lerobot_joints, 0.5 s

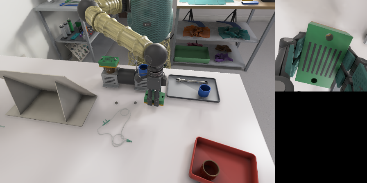R joints 103 8 73 65 108 82 -31, 896 97 53, 1 0 -100, -100 10 -1, 58. Torso joints 433. Base. Camera 1402 114 603, -69 -13 -71, -13 99 -5
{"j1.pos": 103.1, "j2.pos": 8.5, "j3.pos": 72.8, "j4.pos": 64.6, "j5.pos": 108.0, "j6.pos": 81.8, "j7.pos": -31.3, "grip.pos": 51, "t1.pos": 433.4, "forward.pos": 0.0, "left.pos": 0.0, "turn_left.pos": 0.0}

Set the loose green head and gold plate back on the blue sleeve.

{"j1.pos": 110.5, "j2.pos": 11.8, "j3.pos": 75.9, "j4.pos": 69.3, "j5.pos": 111.9, "j6.pos": 88.1, "j7.pos": -30.4, "grip.pos": 43, "t1.pos": 433.5, "forward.pos": -0.2, "left.pos": 0.0, "turn_left.pos": 0.0}
